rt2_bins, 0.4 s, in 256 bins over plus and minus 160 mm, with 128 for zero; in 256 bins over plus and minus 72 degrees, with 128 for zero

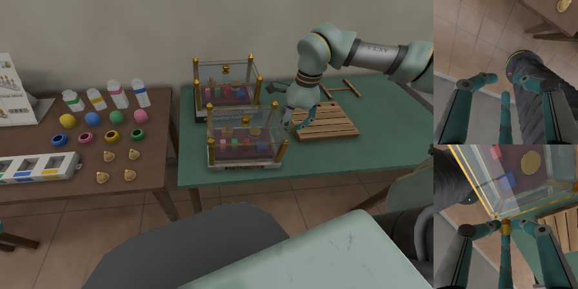R 407 -397 201, -9 1 -100, 33 -94 -3, 19, tips 0 -18 146, 16 9 145, -14 8 146. L 299 344 273, 0 0 -100, 67 -74 0, 34, tips 0 25 146, 21 -13 147, -22 -13 147. Base. Camera 93 -26 638, 58 -21 -79, -34 -94 0

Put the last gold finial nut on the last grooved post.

0 118 136 130 129 130 150 247 128 128 128 128 128 128 128 128 128 128 128 128 128 128 128 194 128 128 128 128 128 128 128 128 128 128 128 128
